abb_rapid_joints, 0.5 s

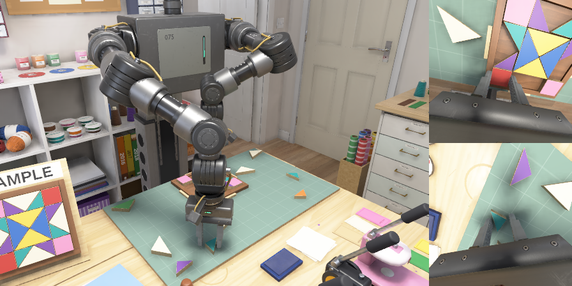R joints 88 16 -122 60 -61 14 2, 633 -242 31, 0 0 -100, -70 -72 0, 37. L joints 90 -12 -118 112 -64 -10 36, 327 -22 41, 0 0 -100, 7 -100 0, 38. Torso joints 760. Base. Camera 1165 -604 604, -74 52 -42, 58 82 0
T_ROB_R: MoveAbsJ [88.2,16.1,-121.8,59.6,-60.8,14.1,1.8], vmax, fine, tool0;
T_ROB_R: g_MoveTo 36.9;
T_ROB_L: MoveAbsJ [90.2,-12.0,-117.9,111.8,-63.9,-9.8,35.6], vmax, fine, tool0;
T_ROB_L: g_MoveTo 38.2;
Set_torso [760.0];
Set_base [0.0,0.0,0.0];

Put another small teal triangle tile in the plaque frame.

T_ROB_R: MoveAbsJ [88.1,16.0,-121.8,59.4,-60.8,14.2,1.7], vmax, fine, tool0;
T_ROB_R: g_MoveTo 21.9;
T_ROB_L: MoveAbsJ [89.8,-12.0,-118.2,111.4,-63.8,-10.1,35.2], vmax, fine, tool0;
T_ROB_L: g_MoveTo 53.2;
